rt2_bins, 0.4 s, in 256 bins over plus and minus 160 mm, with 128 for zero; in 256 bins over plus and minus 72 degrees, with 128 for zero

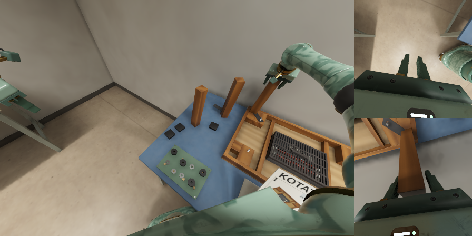R 565 -686 254, 26 -35 -90, 80 61 0, 62. L 556 382 358, 21 5 -98, -67 -72 -18, 21. Base. Head -15 50. Camera 153 -20 639, 62 -17 -77, -26 -97 0

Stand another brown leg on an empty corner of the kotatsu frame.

0 127 129 131 128 128 128 111 128 128 128 128 128 128 207 128 128 128 128 128
